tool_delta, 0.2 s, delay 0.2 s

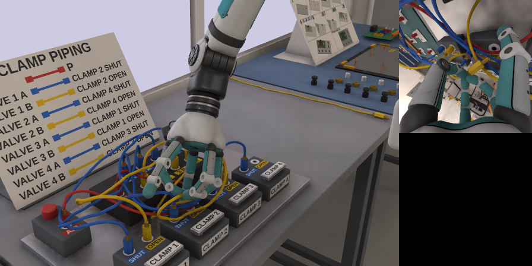R -31 451 648, -21 79 -58, 94 0 -33, 0, tips 0 -8 133, 89 -29 145, 6 6 132, -6 7 133, -89 -29 145. Base. Camera 558, 0 45 89, 100 1 0

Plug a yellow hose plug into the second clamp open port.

R463502450499501499499t500506495i500500500m497497497r504495496l500500500 B500500500
